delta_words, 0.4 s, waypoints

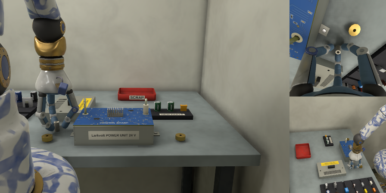R -233 252 630, 0 100 0, -100 0 -5, 23, tips 0 -20 146, 17 10 146, -16 10 146. Base. Camera 274, 0 26 96, 100 -2 0

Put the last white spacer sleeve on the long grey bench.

R up 14 open 2t500499500i501501500m499501500 B500500500
